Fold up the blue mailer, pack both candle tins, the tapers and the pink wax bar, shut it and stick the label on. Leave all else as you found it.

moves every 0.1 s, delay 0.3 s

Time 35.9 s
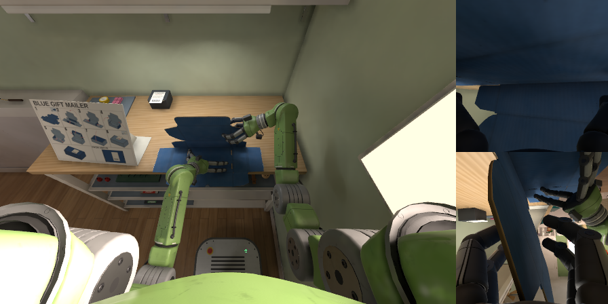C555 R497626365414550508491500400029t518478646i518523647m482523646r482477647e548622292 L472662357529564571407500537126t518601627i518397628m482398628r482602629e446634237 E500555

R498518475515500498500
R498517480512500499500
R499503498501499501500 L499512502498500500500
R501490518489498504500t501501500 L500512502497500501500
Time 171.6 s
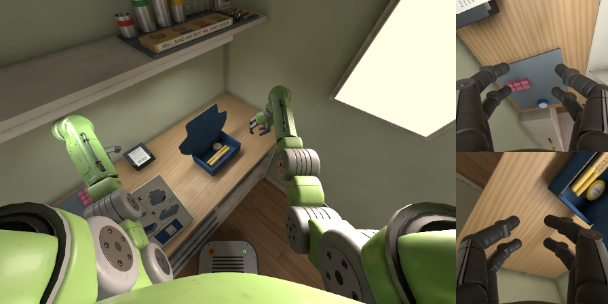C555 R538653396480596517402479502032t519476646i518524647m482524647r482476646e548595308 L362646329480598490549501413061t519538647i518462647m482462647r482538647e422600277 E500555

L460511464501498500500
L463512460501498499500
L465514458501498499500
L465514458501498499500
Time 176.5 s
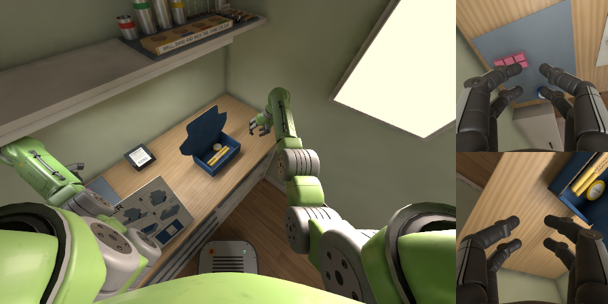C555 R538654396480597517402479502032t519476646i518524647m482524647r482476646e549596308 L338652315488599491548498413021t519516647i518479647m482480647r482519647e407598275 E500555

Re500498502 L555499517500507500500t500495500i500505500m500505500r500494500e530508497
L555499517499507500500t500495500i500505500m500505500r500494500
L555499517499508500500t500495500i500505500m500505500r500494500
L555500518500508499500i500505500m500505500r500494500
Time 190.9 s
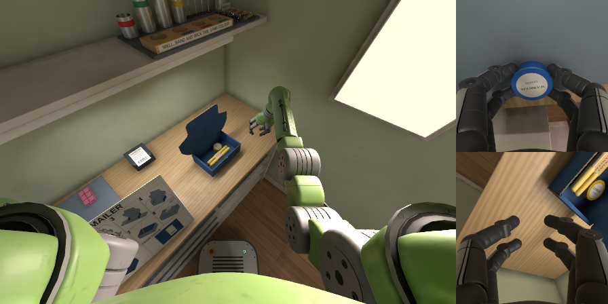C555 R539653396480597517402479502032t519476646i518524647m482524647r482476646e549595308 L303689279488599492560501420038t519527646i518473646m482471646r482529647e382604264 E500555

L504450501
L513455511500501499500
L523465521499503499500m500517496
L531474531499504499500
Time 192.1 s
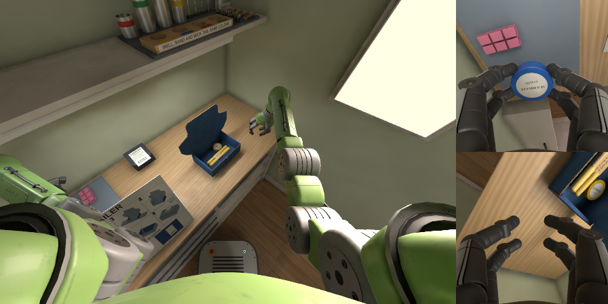C555 R539653396480597517402479502032t519476646i518524647m482524647r482476646e549595308 L325656302488599491553499415037t519526646i518473646m482471646r482529646e400600271 E500555

L544488532499504499500
L550493525499505499500
L554497518499505500500
L556498516500505500500
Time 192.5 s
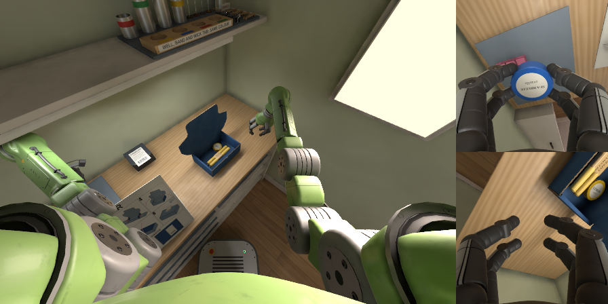C555 R538654396480597517402479502032t519476646i518524647m482524647r482476646e549595308 L340650317488599491548498412037t519526646i518473646m482471646r482529646e408599276 E500555

L556498516499505500500e528507497
L556499516499505500500
L555500517499505500500
L555499517499504500500
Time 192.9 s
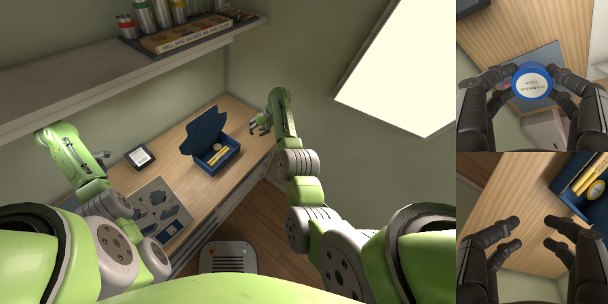C555 R538654396480597517402479502032t519476646i518524647m482524647r482476646e549596308 L361648326487599491542497409037t519526646i518473646m482471646r482529646e421600275 E500555

L555500516499504500500
L556500516499505500500
L555499515499506500500
L553499514499507500500
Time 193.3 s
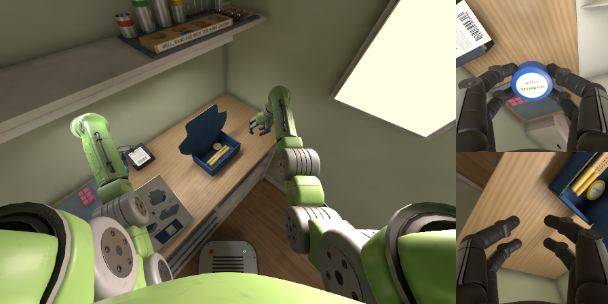C555 R538653396480597517402479502032t519476646i518524647m482524647r482476646e548595308 L383647333485598490536496407037t519526646i518473646m482471646r482529646e431600274 E500555

L549501512500509499500
L543502508500513499500
L537503503501517499500
L534503501501520498500
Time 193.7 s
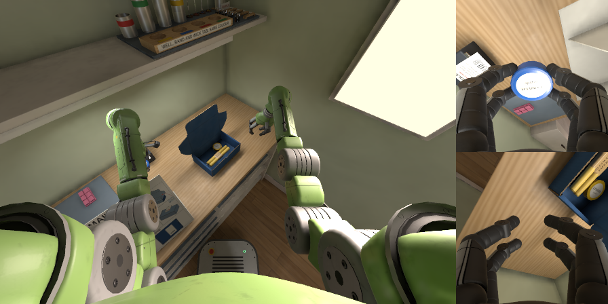C555 R538653396480597517402479502032t519476646i518524647m482524647r482476646e548595308 L405647339483598490528495404037t519526646i518473646m482471646r482529646e439600273 E500555

L534503500501520498500
L534503501501520499500
L534504501501520499500
L533503502501520499500
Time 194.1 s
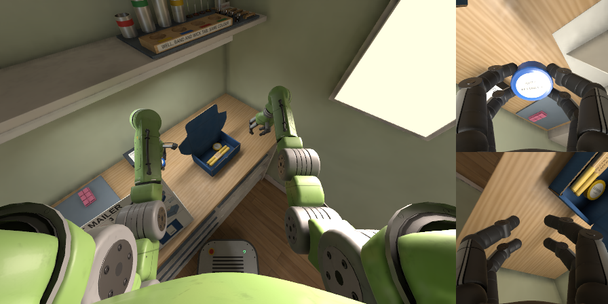C555 R538653396480597517402479502032t519476646i518524647m482524647r482476646e548595308 L420648342482598495506496400037t519526646i518473646m482471646r482529646e444603270 E500555

L533503502501520499500
L533503501501519499500
L533503501501520498500
L533503501501520498500
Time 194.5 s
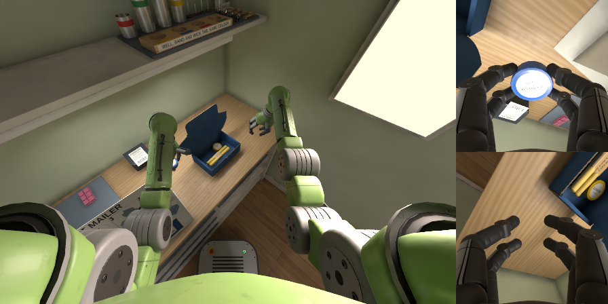C555 R538653396480596517402479502032t519476646i518524647m482524647r482476646e548595308 L434649343482598501478497403037t519526646i518473646m482471646r482529646e447606267 E500555

L533504503501519499500
L530506509501516499500
L526507520501513499500
L520512534501508499500
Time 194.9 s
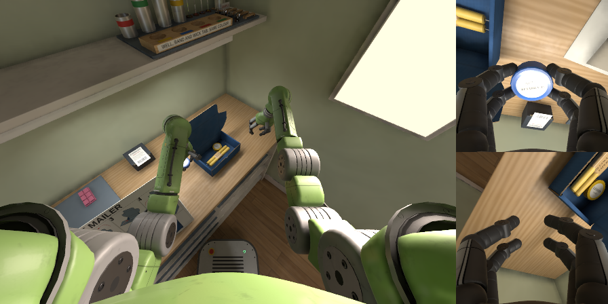C555 R538653396480596517402479502032t519476646i518524647m482524647r482476646e548595308 L448651344485599507451499413037t519526646i518473646m482471646r482529646e449608265 E500555

L516515546
L513517552501501500500
L512516552501501500500
L512516551501501500500
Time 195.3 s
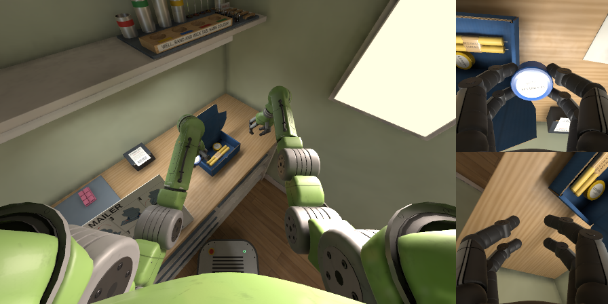C555 R538653396480596517402479502032t519476646i518524647m482524647r482476646e548595308 L459654352487599510436500423037t519526646i518473646m482471646r482529646e452610272 E500555

L511518545
L508526532
L504535517
L501542506
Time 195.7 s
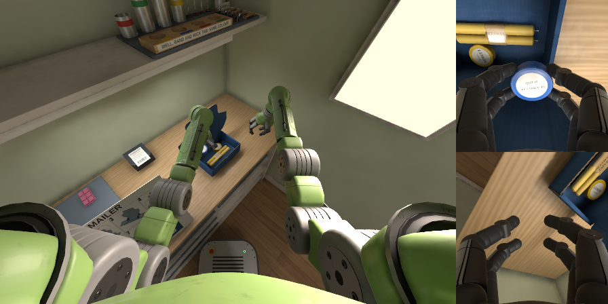C555 R538653396480596517402479502032t519476646i518524647m482524647r482476646e548595307 L465662373487599510435499424037t519526646i518473646m482471646r482529646e457607291 E500555

L499542500
L498534498
L498525499
L499519499501500500500
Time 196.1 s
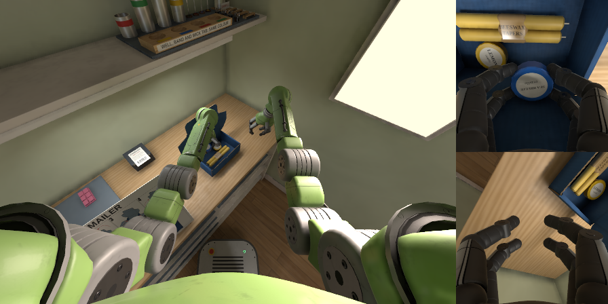C555 R538653396480596517402479502032t519476646i518524647m482524647r482476646e548595307 L467675383487599510434499424037t519526646i518473646m482471646r482529646e459608300 E500555

L499515499
L500507498
hold
hold
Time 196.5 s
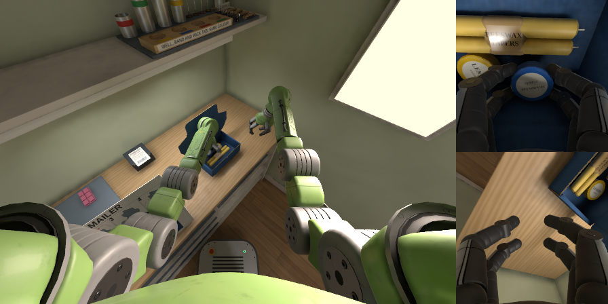C555 R538653396480596517402479502032t519476646i518524647m482524647r482476646e548595307 L467687383487599511434500424037t519526646i518473646m482471646r482529646e459611301 E500555

L499499498t499490497i501515496m501517496r501484496
Li501515496m501517496r501484496
Li501515496m501517496r501484496
L498500499i501515496m501517495r501484496
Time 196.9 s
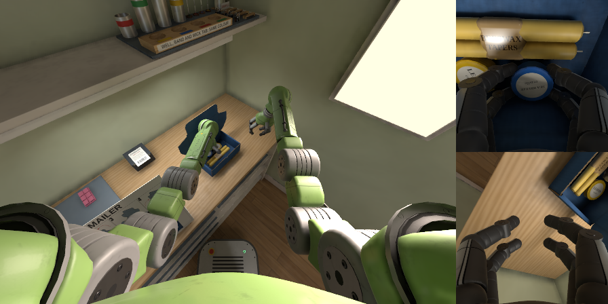C555 R538653396480596517402479502032t519476646i518524647m482524647r482476646e548595307 L467689383487599511434500425037t519526646i518473646m482471646r482529646e459612301 E500555

Li501515496m501517495r501484496
Li501515496m501517495r501484496e498517498
Li501515496m501517496r501484496
Li501515496m501517496r501484496
Lt499491497i501514496m501515496r501485496
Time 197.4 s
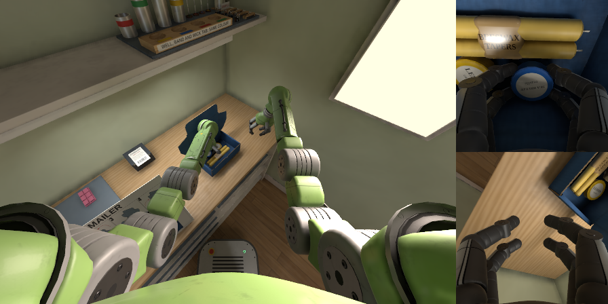C555 R538653396480596517402479502032t519476646i518524647m482524647r482476646e548595307 L467690383487599511434500425037t519526646i518473646m482471646r482529646e459612301 E500555

Lt500496499i501506499m501507499r501493499
Lt500501500i500499500m500500501r500500501
Lt500501500m500499500r500501500
Lt500502500i500498500m500499500r500501500
Lt500502500i500498500m500498499r500502499
Lt500504500i500496500m500497500r500504500
Lt500509500i500491500m500492500r500509500
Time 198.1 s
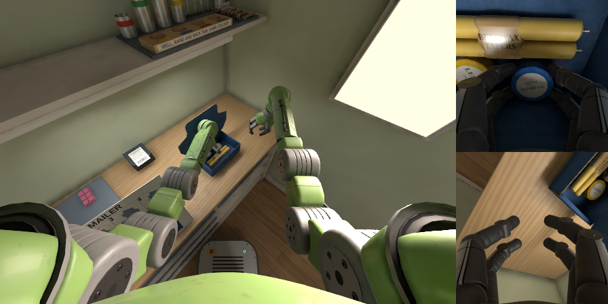C555 R538653396480596517402479502032t519476646i518524647m482524647r482476646e548595307 L467690383487599511434500425040t519528646i518472646m482469647r482530647e459612301 E500555

Lr500507500
Lm500496500r500504500
hold
L499483498
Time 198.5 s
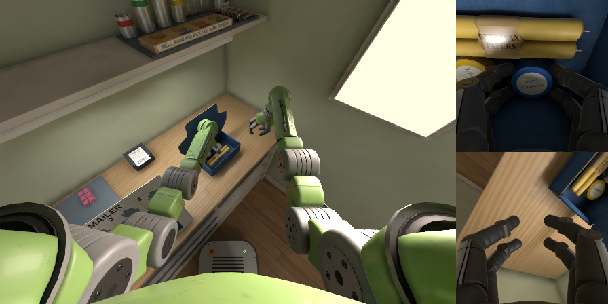C555 R538653396480596517402479502032t519476646i518524647m482524647r482476646e548595307 L467690383487599511434500425049t519532646i518468646m482466647r482534647e459612301 E500555

L499461498
L499445499
L499443497
L495450486
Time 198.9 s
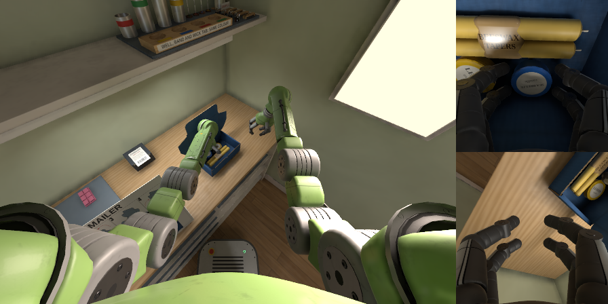C555 R538653396480596517402479502032t519476646i518524647m482524647r482476646e548595307 L467688382487599511434500425060t519538646i518462646m482462647r482538647e459612301 E500555

L489460473499500500500
L483468461498500500500
L481470455498499499500
L480472452498499499500
